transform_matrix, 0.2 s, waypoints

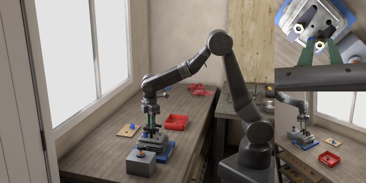R 438 324 166, 0 0 -100, -99 14 0, 26. Base. Camera -633 1105 785, 79 -52 -31, -56 -83 -4
matrix: -0.137 -0.991 -0.002 0.438 -0.991 0.137 -0.004 0.324 0.004 0.002 -1.000 0.166; gripper: 0.026
base: 0.000 0.000 0.000

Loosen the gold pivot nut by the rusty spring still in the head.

matrix: -0.120 -0.993 0.006 0.440 -0.993 0.120 -0.003 0.320 0.003 -0.006 -1.000 0.181
